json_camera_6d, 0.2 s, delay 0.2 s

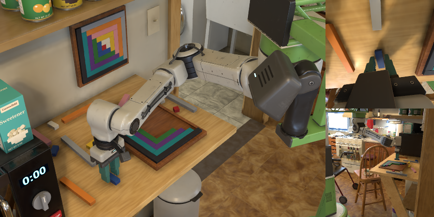R -159 197 1247, 0 80 60, 63 -47 63, 29. Base. Camera 1921, 0 -80 -60
{"arm": {"position": [-0.159, 0.197, 1.247], "rotation": [-0.780, -0.372, 0.503, 0.625, -0.465, 0.626], "gripper": 0.029}, "base": [0.000, 0.000, 0.000]}

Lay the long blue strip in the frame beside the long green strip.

{"arm": {"position": [-0.158, 0.195, 1.245], "rotation": [-0.780, -0.372, 0.502, 0.625, -0.465, 0.626], "gripper": 0.000}, "base": [0.000, 0.000, 0.000]}
